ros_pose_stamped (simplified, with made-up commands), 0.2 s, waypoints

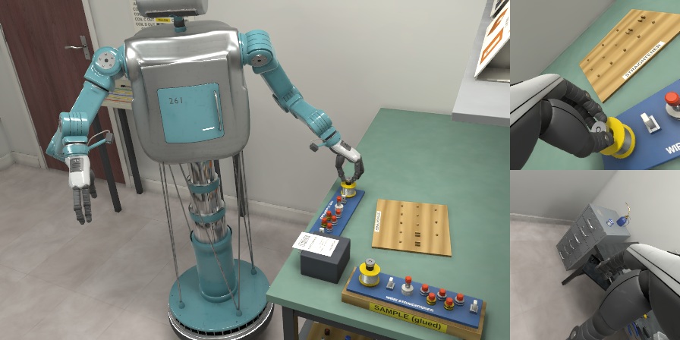R 492 -283 1080, 0 0 -100, 100 0 0, 96, tips 15 -12 123, 21 106 124, 4 106 125. L 225 505 902, 0 0 -100, -40 -91 0, 15, tips 18 -32 125, 24 -60 125, 6 -63 125. Base. Camera 1627 84 1778, -87 6 -49, 11 99 -7
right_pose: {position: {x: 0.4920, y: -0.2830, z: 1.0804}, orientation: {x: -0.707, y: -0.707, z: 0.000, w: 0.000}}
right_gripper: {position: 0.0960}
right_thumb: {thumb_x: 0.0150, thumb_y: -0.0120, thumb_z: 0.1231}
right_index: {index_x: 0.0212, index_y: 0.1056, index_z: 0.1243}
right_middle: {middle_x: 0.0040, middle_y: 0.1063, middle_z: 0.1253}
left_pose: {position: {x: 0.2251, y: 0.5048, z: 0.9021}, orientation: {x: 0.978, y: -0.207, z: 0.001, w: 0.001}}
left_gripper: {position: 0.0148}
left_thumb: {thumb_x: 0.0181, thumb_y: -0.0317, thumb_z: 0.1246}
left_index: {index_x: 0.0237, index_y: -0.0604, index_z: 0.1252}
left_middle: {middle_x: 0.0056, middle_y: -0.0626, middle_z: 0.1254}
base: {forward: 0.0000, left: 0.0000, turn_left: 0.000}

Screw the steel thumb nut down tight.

right_pose: {position: {x: 0.4917, y: -0.2828, z: 1.0807}, orientation: {x: -0.707, y: -0.707, z: 0.000, w: 0.000}}
left_pose: {position: {x: 0.2246, y: 0.5067, z: 0.9023}, orientation: {x: 0.876, y: -0.482, z: -0.001, w: 0.001}}
left_gripper: {position: 0.0002}
left_thumb: {thumb_x: 0.0150, thumb_y: -0.0483, thumb_z: 0.1194}
left_index: {index_x: 0.0223, index_y: -0.0548, index_z: 0.1229}
left_middle: {middle_x: 0.0055, middle_y: -0.0541, middle_z: 0.1221}
base: {forward: -0.0002, left: 0.0006, turn_left: 0.000}
